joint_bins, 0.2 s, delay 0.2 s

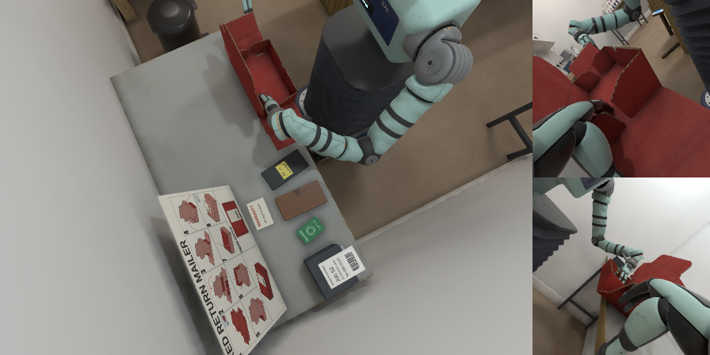R joints 14 30 26 111 140 -125 -15, 391 -282 846, 9 44 -89, 18 87 45, 71, tips 13 -10 103, 18 75 106, 4 73 105. L joints 42 25 -20 102 101 -111 -8, 469 75 799, 2 -1 -100, 0 100 -1, 81, tips 8 28 91, 17 -106 92, 1 -109 91. Torso joints 177. Base. Camera 660 413 1772, -8 -16 -98, -90 44 0

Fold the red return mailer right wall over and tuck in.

137 128 118 126 133 130 128 153 128 133 128 128 128 128 128 127 128 128 128 128 128 128 128 128 255 128 128 128 128 128 128 128 128 128 128 128 128 128
